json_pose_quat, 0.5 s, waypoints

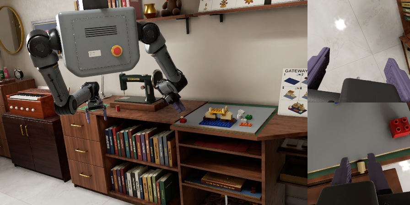R 346 -543 821, -55 -32 -77, -51 86 0, 30. L 463 -12 829, 0 0 -100, 0 -100 0, 94. Base. Camera -1371 257 1367, 91 -33 -25, -36 -93 -9
{"right": {"position": [0.346, -0.543, 0.821], "rotation": [0.328, 0.247, -0.908, 0.089], "gripper": 0.030}, "left": {"position": [0.463, -0.012, 0.829], "rotation": [0.000, -1.000, 0.000, 0.000], "gripper": 0.094}, "base": [0.000, 0.000, 0.000]}

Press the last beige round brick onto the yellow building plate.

{"right": {"position": [0.347, -0.542, 0.783], "rotation": [0.327, 0.247, -0.908, 0.089]}, "left": {"position": [0.463, -0.011, 0.829]}}
